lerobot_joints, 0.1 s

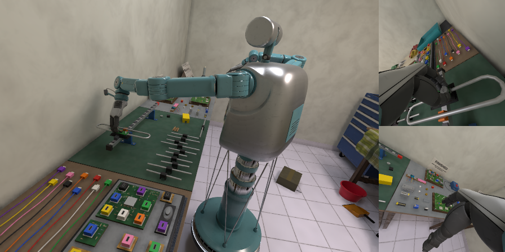R joints 36 104 -22 127 83 -58 37, 414 -401 1085, 0 0 -100, 100 0 0, 96, tips 15 -12 123, 21 106 124, 4 106 125. L joints 83 42 -87 48 65 -108 143, 506 503 899, 0 0 -100, 74 -68 0, 13, tips 16 -35 124, 23 -63 126, 6 -64 123. Torso joints 312. Base. Camera -285 946 1376, 55 -71 -44, -74 -66 14
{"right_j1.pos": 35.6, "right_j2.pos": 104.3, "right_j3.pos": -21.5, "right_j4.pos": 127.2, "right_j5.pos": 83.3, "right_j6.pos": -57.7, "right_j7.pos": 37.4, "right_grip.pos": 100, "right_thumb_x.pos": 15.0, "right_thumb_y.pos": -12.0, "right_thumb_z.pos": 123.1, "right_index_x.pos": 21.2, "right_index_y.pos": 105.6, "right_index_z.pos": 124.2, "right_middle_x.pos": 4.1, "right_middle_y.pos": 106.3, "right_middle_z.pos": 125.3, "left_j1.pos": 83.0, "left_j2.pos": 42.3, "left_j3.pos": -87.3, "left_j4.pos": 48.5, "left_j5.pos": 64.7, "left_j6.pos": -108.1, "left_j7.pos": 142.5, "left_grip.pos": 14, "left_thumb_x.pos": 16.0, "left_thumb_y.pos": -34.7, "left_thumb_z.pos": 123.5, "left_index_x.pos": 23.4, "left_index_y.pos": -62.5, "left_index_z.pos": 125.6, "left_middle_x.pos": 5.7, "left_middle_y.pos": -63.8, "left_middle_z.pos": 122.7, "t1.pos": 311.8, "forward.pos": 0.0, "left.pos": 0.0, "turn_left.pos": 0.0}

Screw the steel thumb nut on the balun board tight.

{"right_j1.pos": 35.6, "right_j2.pos": 104.3, "right_j3.pos": -21.6, "right_j4.pos": 127.2, "right_j5.pos": 83.3, "right_j6.pos": -57.6, "right_j7.pos": 37.4, "right_grip.pos": 100, "right_thumb_x.pos": 15.0, "right_thumb_y.pos": -12.0, "right_thumb_z.pos": 123.1, "right_index_x.pos": 21.2, "right_index_y.pos": 105.6, "right_index_z.pos": 124.3, "right_middle_x.pos": 4.0, "right_middle_y.pos": 106.3, "right_middle_z.pos": 125.3, "left_j1.pos": 82.8, "left_j2.pos": 46.7, "left_j3.pos": -88.1, "left_j4.pos": 58.7, "left_j5.pos": 62.3, "left_j6.pos": -106.2, "left_j7.pos": 139.1, "left_grip.pos": 1, "left_thumb_x.pos": 17.5, "left_thumb_y.pos": -57.6, "left_thumb_z.pos": 114.1, "left_index_x.pos": 21.5, "left_index_y.pos": -47.0, "left_index_z.pos": 119.6, "left_middle_x.pos": 5.8, "left_middle_y.pos": -58.7, "left_middle_z.pos": 121.3, "t1.pos": 311.9, "forward.pos": -0.2, "left.pos": 0.0, "turn_left.pos": 0.0}
